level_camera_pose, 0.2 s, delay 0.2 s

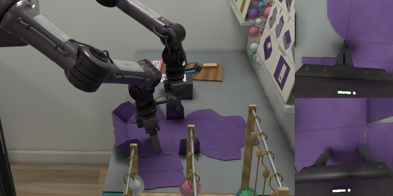R 13 750 1177, 21 98 3, 13 0 -99, 80. L 101 712 1358, 9 100 2, 14 0 -99, 3. Base. Camera 767, -1 44 90, 100 2 0
R503688544521598503513500401080 L525678590509600502514500401003 B500500500

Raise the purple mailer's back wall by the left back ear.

R503690544521598503513500401080 L524677589509600501514500401005
